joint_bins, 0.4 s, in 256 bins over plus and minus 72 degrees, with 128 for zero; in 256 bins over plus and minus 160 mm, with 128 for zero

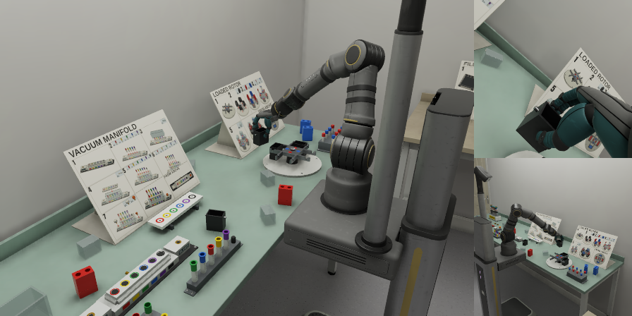R joints 90 21 59 121 -150 -2 124, 469 -227 949, 19 -5 -98, 95 -26 20, 30, tips 13 18 104, 20 61 105, 6 61 105. Torso joints 531. Base. Camera -200 1023 1523, 48 -76 -43, -85 -52 -1

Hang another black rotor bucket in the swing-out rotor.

173 135 134 127 145 89 69 49 128 128 128 128 128 128 128 128 128 128 128 128 128
